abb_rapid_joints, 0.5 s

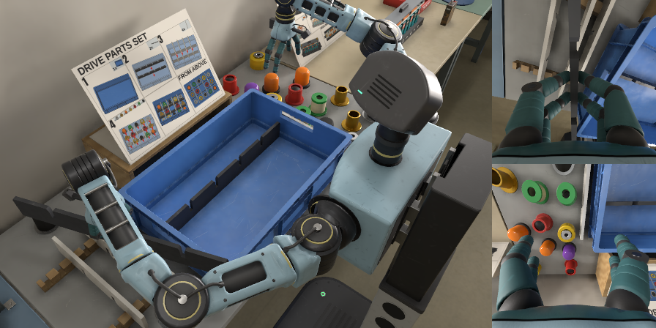R joints 109 48 -91 68 97 -108 -69, 546 -342 260, 0 0 -100, 0 100 0, 112, tips 19 -66 131, 19 66 131, -19 66 131, -19 -66 131. L joints 90 71 -70 87 -88 107 -54, 478 422 214, 3 -7 -100, 34 -94 8, 3, tips 19 9 130, 19 -11 131, -19 -10 131, -19 9 130. Torso joints 630. Base. Camera -100 665 1021, 43 -54 -73, -79 -62 0
T_ROB_R: MoveAbsJ [109.3,47.7,-90.5,67.7,97.0,-107.7,-69.0], vmax, fine, tool0;
T_ROB_R: g_MoveTo 111.7;
T_ROB_R: Set_thumb [18.6,-65.9,131.1];
T_ROB_R: Set_index [18.6,65.8,131.2];
T_ROB_R: Set_middle [-18.6,65.7,131.2];
T_ROB_R: Set_ring [-18.6,-65.7,131.2];
T_ROB_L: MoveAbsJ [90.3,70.9,-69.7,86.7,-87.8,107.5,-53.6], vmax, fine, tool0;
T_ROB_L: g_MoveTo 3.5;
T_ROB_L: Set_thumb [18.8,9.1,129.9];
T_ROB_L: Set_index [18.6,-10.5,130.6];
T_ROB_L: Set_middle [-18.6,-10.3,130.8];
T_ROB_L: Set_ring [-18.6,9.4,130.4];
Set_torso [630.3];
Set_base [0.0,0.0,0.0];

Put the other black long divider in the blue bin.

T_ROB_R: MoveAbsJ [109.2,47.8,-90.5,67.9,96.9,-107.5,-68.9], vmax, fine, tool0;
T_ROB_R: Set_thumb [18.6,-65.8,131.2];
T_ROB_R: Set_index [18.6,65.7,131.2];
T_ROB_L: MoveAbsJ [92.1,66.9,-70.3,109.0,-81.4,106.5,-4.2], vmax, fine, tool0;
T_ROB_L: g_MoveTo 0.0;
T_ROB_L: Set_thumb [18.8,-10.1,119.2];
T_ROB_L: Set_index [18.6,20.1,110.6];
T_ROB_L: Set_middle [-18.6,20.2,110.8];
T_ROB_L: Set_ring [-18.6,-20.6,111.4];
Set_base [0.2,0.1,0.0];
